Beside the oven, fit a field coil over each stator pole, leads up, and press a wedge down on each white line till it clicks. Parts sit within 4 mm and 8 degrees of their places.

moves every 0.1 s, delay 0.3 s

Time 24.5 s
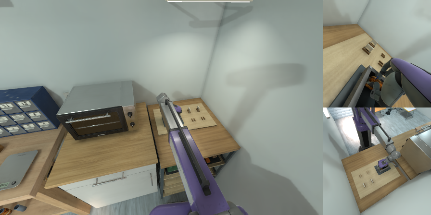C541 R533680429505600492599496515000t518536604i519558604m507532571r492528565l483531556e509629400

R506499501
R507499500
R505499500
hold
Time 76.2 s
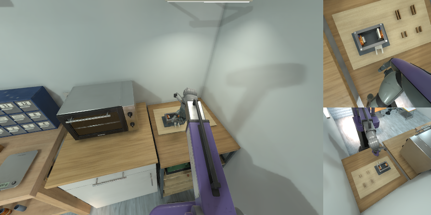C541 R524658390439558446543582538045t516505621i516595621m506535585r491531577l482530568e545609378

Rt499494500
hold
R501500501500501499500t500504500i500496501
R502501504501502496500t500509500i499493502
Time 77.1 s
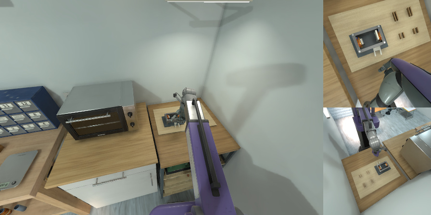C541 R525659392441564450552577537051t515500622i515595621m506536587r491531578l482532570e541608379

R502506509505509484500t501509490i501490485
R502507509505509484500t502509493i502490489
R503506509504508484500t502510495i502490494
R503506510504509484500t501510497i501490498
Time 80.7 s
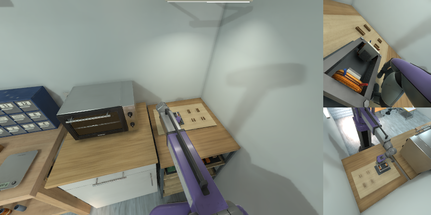C541 R530690409502599487600499509003t517532604i518564604m506537587r491531578l481532571e508637385

hold
hold
hold
Rt500503500i500498500
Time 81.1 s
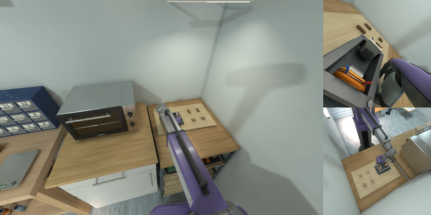C541 R530692409502599487600500509003t517532604i518564604m506537587r491531578l481532571e508638385

Rt500505500i500496500
hold
Ri501495499
Ri501495499
Rt501501500i501495499
Rt500502500i500495499
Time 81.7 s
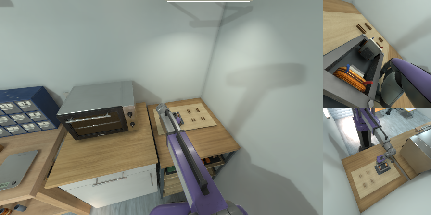C541 R530692409502599487600500509000t517536604i519560604m506537587r491531578l481532571e508638385

Ri500498499
Rt500501498i500498498m500499499l501500499
Rt501502497i501497498m500498496r500499496l502500497
Rl502499496
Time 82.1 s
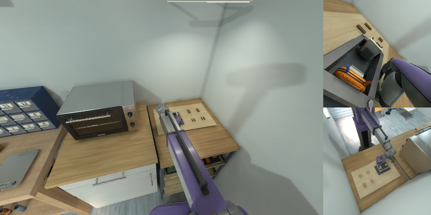C541 R530692409502599487600500509000t517537605i519555604m506537587r491531578l481532571e508638385

Rt501504498i501497498m500498496r500499496l502499496
Rt500504499i501496498m500498496r500499496l501499496
Rt500505498i501495497m500498496r500499496l501500496
Rm500499496r500499496l501500496
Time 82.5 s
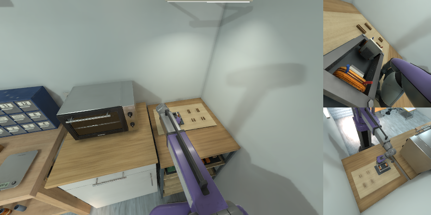C541 R530692409502599487600500509000t518538603i520553602m506535584r492531575l482531567e508638385

R501499498t500506497i500495497m500499496r500499496l501500496
R502499495m500499496r500499496l501500496
R502497493m500499496r500499496
R502495494m500499496r500499496l501500497
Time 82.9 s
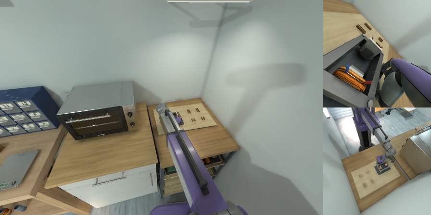C541 R530692409502599487600500509000t518539604i521553602m506533579r492529571l483531562e508638385

R501492496
R501490498m500500497r500500497
R501485499
R501477499
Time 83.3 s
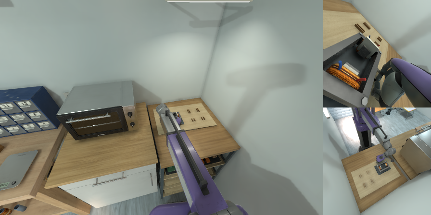C541 R530690407502599487600500509000t517539604i520553602m507532574r492528567l483530558e509637383

R501471499t501507496m500501498r500501498
R501468499
R502469500500499500500
R505474502500497500500
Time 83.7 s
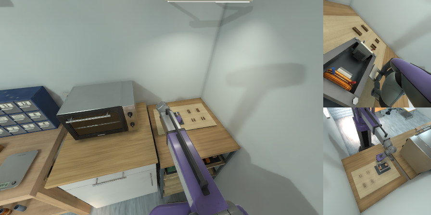C541 R530683407502599487600500509000t517539604i520553602m507532572r492528565l483530557e509629382

R508481503500493500500
R509488504500487500500
R509493504500483500500
R509497504500481500500
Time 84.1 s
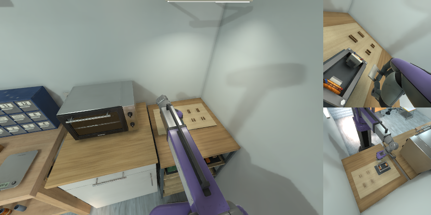C541 R532671407502599487599500512000t517539604i520553602m507533570r492529565l483530557e510620382

R510498504500481500500
R510499505501482500500
R511499505501481500500
R512500505501481500500
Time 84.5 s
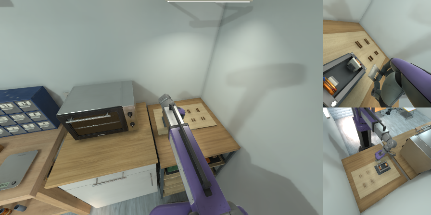C541 R535668409505599487593500537000t517539604i520553602m507533570r492529565l483530557e515619377

R512499505500482500500
R512499505500481500500
R511499505501481501500
R511500504501482500500
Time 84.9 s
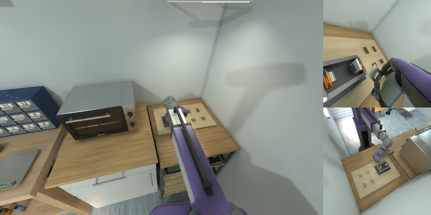C541 R540668412508599490579500561000t517539604i520553602m507533570r492529565l483530557e522619372

R511500505501482500500
R512499505501481500500t502507495i501496499r499500498
R512499505501481501500
R511499505500482501500
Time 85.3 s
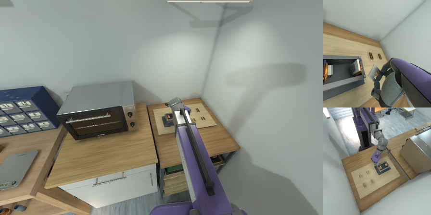C541 R544668415511599492559500581000t517539604i520553602m507533570r492529565l483530557e530619369

R511499505500482500500
R512499505501481500500t501507496i501494496l500500501
R512499505501481500500
R511500505500481500500t500504499i500495495
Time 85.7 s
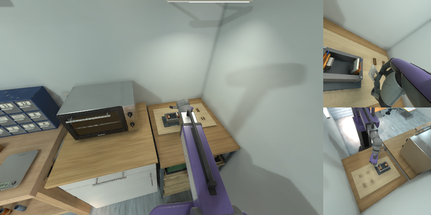C541 R549668417512599495534500594000t518540603i520554604m507533570r492529564l483530556e539619367

R511500505500481501500i499495496
R512499505500481501500
R512499505501482500500
R512499505501482500500
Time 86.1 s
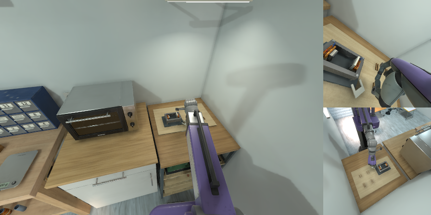C541 R554668420513599499506500600000t518542602i521552603m507533570r492529564l483530557e549619368

R512499505500481500500t500503499i501496497m500499499r500500498l501501500
R512499505500481500500t500500501i501499498m500500501r500501499l501501502
R511500505500481501500m500500504r500501501l501500504
R511500505500482501500m500501506r500501503l501500505
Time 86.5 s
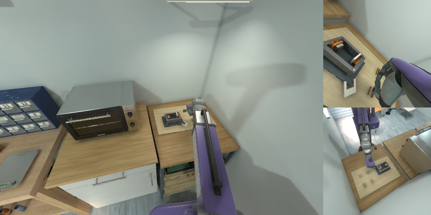C541 R559668423513599503478500597000t518542602i520552603m507533570r492529564l483530557e560619370

R512499505500482500500m500501505r500500503l501500505
R512499505500481500500m500501504r500500502l500500504
R512499505500481500500l500500503
R512499505500482500500m500500502r499500500
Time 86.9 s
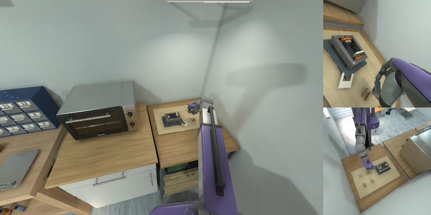C541 R563668425511599507451500587000t518541603i521553602m507533575r492530567l483531559e570619376

R511499506500481500500l501501502
R511500506500481500500
R512500505500481500500
R511500505499482500500r500500499
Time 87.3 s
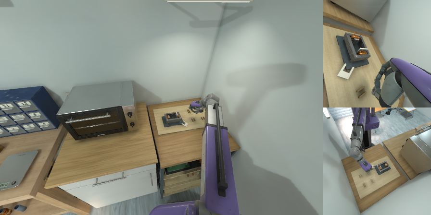C541 R568668428509599510429500570000t518541603i521553602m507534578r492529570l483531562e580619383

R510501504499482501500
R508502503500483501500r500500499
R507506503500486500500
R506514503i500497499
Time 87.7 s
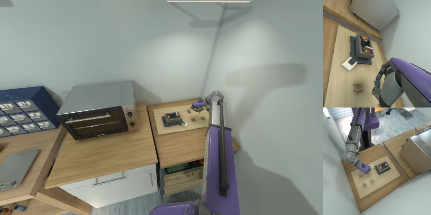C541 R572669430507599512414500550000t518541603i521553602m507533578r492530570l483531563e587619390

R505522502500498500500
R502526500t500501499
R500525499
R500523499
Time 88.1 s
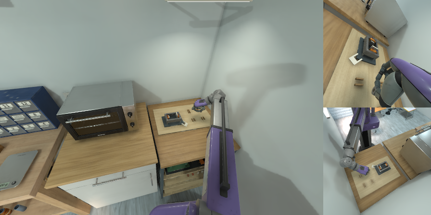C541 R575674432504599513405500532000t518541603i520553603m507533578r492530570l483531563e593624397

R500518499
R500509499
R500502499
hold
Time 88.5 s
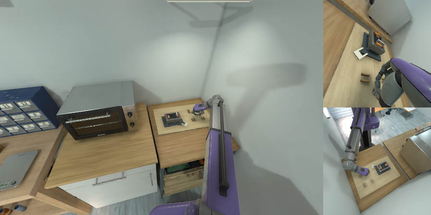C541 R576685432504599513405499532000t517541603i520552603m507533578r492530570l483531563e593633397

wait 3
Ri500498498
hold
hold
R500488499t500499501i500501499m500500501r499500500l501500502
R499478499t498490504i498511502m500501503r500501503l501500504
R497477497499503501500t497480505i497521503r500500505l500500505
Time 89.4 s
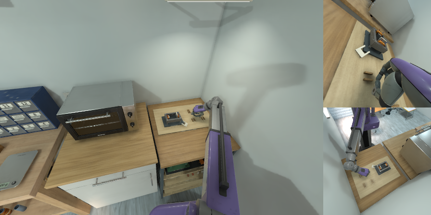C541 R576686432504599513405499532000t517541603i520553602m507533578r492530570l483531563e593634397

R495482495499506502500t499479503i497523503m500501503r500500505l500500505
R494488495499511503500t499485501i497517501m500501503r500501503
R494494495499515504500t501493499i499508500m500502506r500501502l500501502
R494497495498517505500l500501502
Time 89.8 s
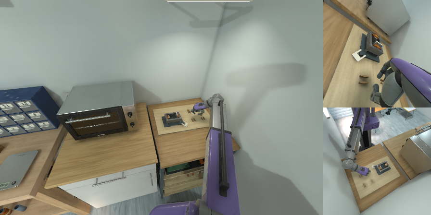C541 R574678431503599512407499536014t515524607i517571605m507534581r492530576l482531567e592627395

R494498495498517505500
R493498495499517505500l500501502
R492498494499517505500
R492499493498517505500
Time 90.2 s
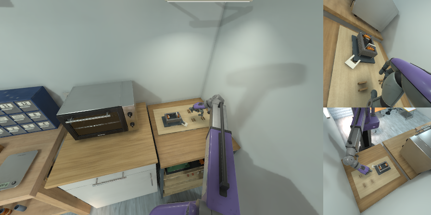C541 R572676430499600509418494557025t516517607i516579605m507536587r492531578l482532569e589626389

R492500493498517505500
R492499493498518505500
R492499494499518504500
R492499494499517504500
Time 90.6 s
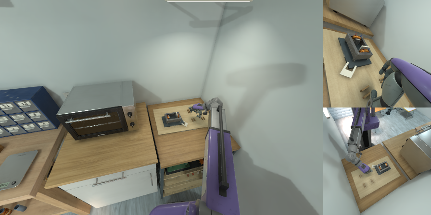C541 R568676427493600507437490577026t516517606i516579605m507536587r492531578l482532570e584628381

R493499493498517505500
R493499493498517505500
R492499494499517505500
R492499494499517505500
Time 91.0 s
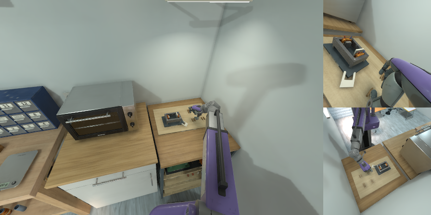C541 R564676425488599506460489591026t516517606i516579605m507536587r492531578l482532570e578628374

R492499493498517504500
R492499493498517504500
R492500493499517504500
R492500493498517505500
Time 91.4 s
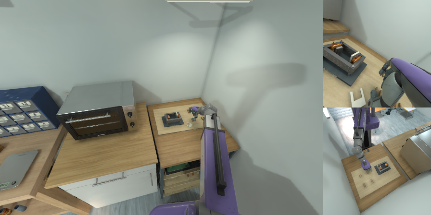C541 R561676422482598508486490598026t516517606i516579605m507536587r492531578l482532570e571628367

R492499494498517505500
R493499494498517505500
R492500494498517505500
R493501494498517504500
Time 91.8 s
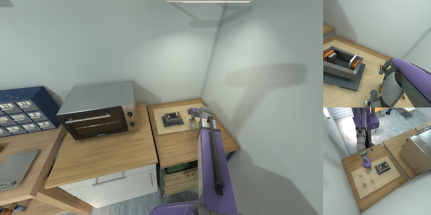C541 R557676420478597510512492599026t516517606i516579605m507536587r492531578l482532570e564629362

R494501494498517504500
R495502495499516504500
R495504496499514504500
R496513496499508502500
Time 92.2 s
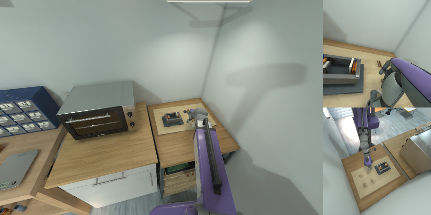C541 R554676418474596513534496594026t516517606i516579605m507536587r492531578l482532570e558629359

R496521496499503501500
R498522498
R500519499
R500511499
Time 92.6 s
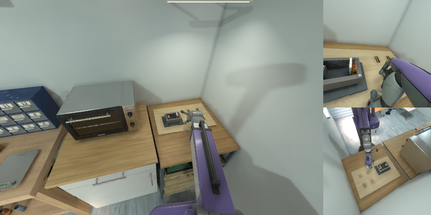C541 R552680416472595516549499587026t516517606i516579605m507536587r492531578l482532570e553631357

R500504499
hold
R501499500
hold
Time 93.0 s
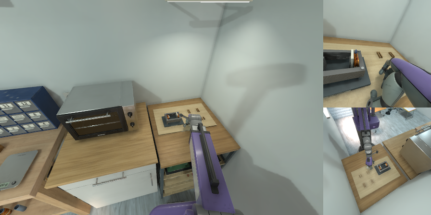C541 R551687416472595516550500587026t516517606i516579605m507536587r492531578l482532570e552637357

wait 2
R509499498502500503500
R518499497504501506500
R526499495505502508500
R530499495505503509500
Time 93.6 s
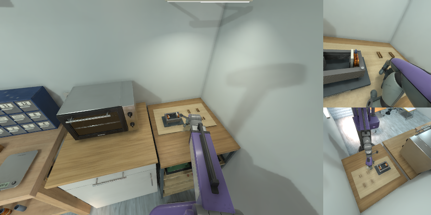C541 R553687416471594517550500587026t516517606i516579605m507536587r492531578l482532570e554638357

R527499496505503508500
R519499497504502506500
R509499498502501503500
R503499499
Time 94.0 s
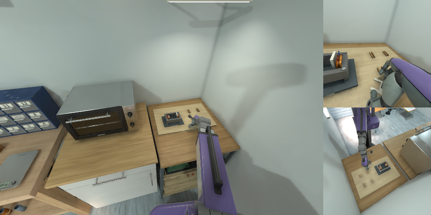C541 R564687414460588525553500585026t516517606i516579605m507536587r492531578l482532570e566640353

hold
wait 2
R501499499
hold
hold
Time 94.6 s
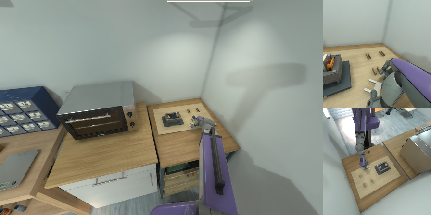C541 R566687414458587527553500585026t516517606i516579605m507536587r492531578l482532570e568640352

hold
hold
hold
R499500500
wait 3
R500501500
R500503500
R500504499500499501500
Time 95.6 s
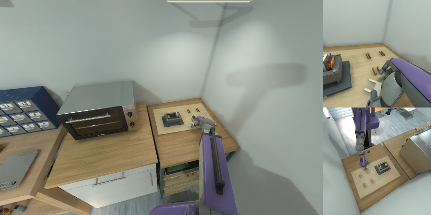C541 R566687414458587527553500585026t516517606i516579605m507536587r492531578l482532570e568641352

R500505499
R500505500500499500500
R500505500
R500505499
